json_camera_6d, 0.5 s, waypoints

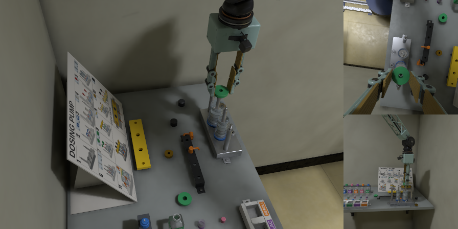R 158 -89 1030, -4 68 73, -98 13 -17, 50. Base. Camera 885, 4 -68 -73
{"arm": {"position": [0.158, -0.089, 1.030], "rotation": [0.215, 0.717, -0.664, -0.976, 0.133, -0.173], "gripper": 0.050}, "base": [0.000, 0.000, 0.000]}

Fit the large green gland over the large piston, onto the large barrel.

{"arm": {"position": [0.157, -0.063, 1.057], "rotation": [0.215, 0.719, -0.661, -0.976, 0.132, -0.174], "gripper": 0.046}, "base": [0.000, 0.000, 0.000]}
